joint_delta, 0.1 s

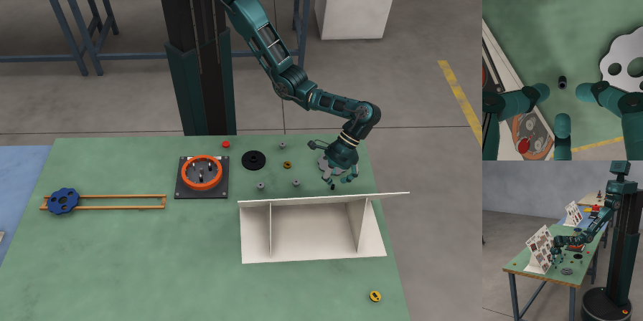R joints -4 38 65 -42 -106 -92, 572 -36 864, -1 -1 -100, 8 100 -1, 32, tips 0 -24 153, 21 12 152, -21 12 153. Torso joints 683. Base. Camera 924 -741 1859, -48 42 -77, 69 72 -4

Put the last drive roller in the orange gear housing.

R501495497507510509499t500500500i499500500m500500500 B500500500
